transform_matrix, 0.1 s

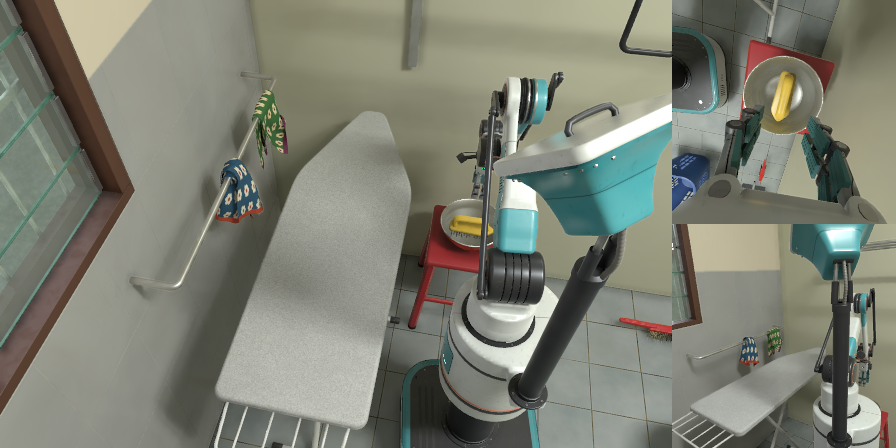R 3 -621 729, 0 0 -100, -13 -99 0, 65. Camera 346 804 2213, 7 -64 -77, -100 -8 -3
matrix: 0.992 -0.127 -0.004 0.003 -0.127 -0.992 -0.001 -0.621 -0.003 0.001 -1.000 0.729; gripper: 0.065

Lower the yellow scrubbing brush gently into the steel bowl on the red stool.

done
